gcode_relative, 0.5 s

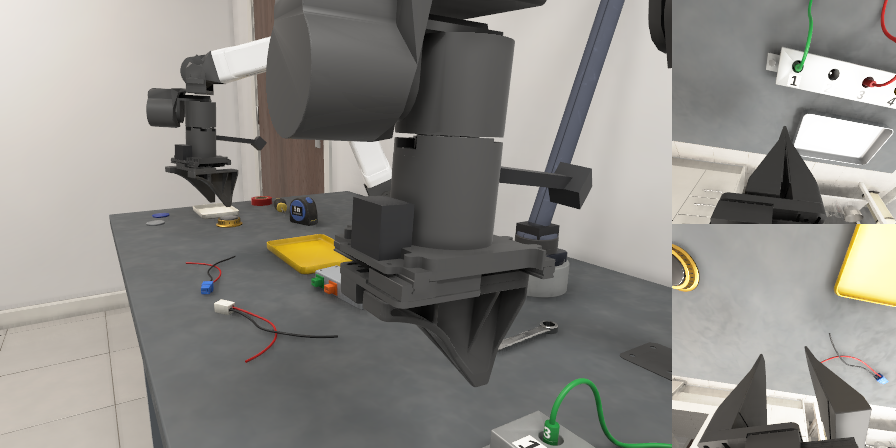R 375 -473 101, 6 -3 -100, -37 93 -5, 52. L 398 292 116, 6 0 -100, 0 100 0, 0. Camera 605 494 279, -44 -86 -24, -89 46 -1

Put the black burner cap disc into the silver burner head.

T1 G91 G1 X-40.1 Y-116.9 Z-5.5 A-2.1 B1.0 C14.8 S52.1
